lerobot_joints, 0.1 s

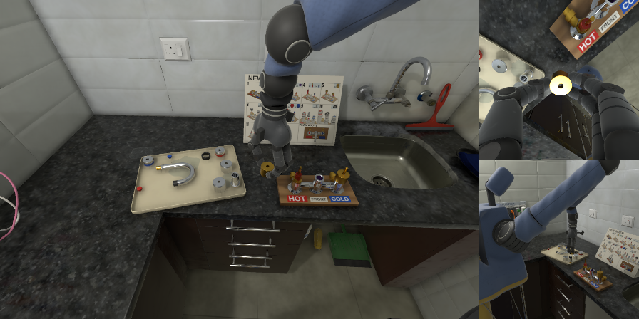R joints 137 30 -132 133 -53 20 -30, 561 -138 172, -1 1 -100, -82 -57 1, 29, tips 0 -26 176, 15 26 178, -15 26 178. Torso joints 660. Base. Head -6 44. Camera 138 -13 619, 71 -7 -70, -10 -99 0
{"j1.pos": 136.8, "j2.pos": 29.7, "j3.pos": -131.7, "j4.pos": 132.5, "j5.pos": -52.8, "j6.pos": 20.5, "j7.pos": -30.4, "grip.pos": 19, "thumb_x.pos": 0.0, "thumb_y.pos": -25.6, "thumb_z.pos": 176.3, "index_x.pos": 15.2, "index_y.pos": 25.8, "index_z.pos": 177.7, "middle_x.pos": -15.2, "middle_y.pos": 26.0, "middle_z.pos": 177.9, "t1.pos": 659.6, "forward.pos": 0.0, "left.pos": 0.0, "turn_left.pos": 0.0, "pan.pos": -5.9, "tilt.pos": 43.9}

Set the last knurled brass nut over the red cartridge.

{"j1.pos": 140.9, "j2.pos": 34.2, "j3.pos": -135.5, "j4.pos": 133.5, "j5.pos": -54.6, "j6.pos": 22.1, "j7.pos": -53.7, "grip.pos": 9, "thumb_x.pos": 0.0, "thumb_y.pos": -6.7, "thumb_z.pos": 169.3, "index_x.pos": 15.2, "index_y.pos": 11.7, "index_z.pos": 173.6, "middle_x.pos": -15.2, "middle_y.pos": 10.0, "middle_z.pos": 172.9, "t1.pos": 658.7, "forward.pos": 0.0, "left.pos": 0.0, "turn_left.pos": 0.0, "pan.pos": -5.7, "tilt.pos": 43.9}
